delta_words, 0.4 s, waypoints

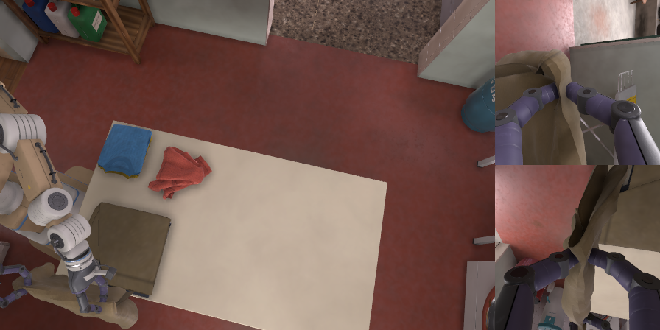R -579 931 -72, 26 94 -23, 24 17 96, 3, tips 0 -4 144, 0 16 144. L -378 923 -121, 9 62 -78, -15 -76 -63, 1, tips 0 -4 143, 0 -22 145. Base. Camera 1263, 0 96 27, 100 0 0

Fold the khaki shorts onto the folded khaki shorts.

R left 1 tipaway 0 close 3t500525484i500464479 L right 1 up 1 tipaway 0 close 1t500478484i500538480 B500500500
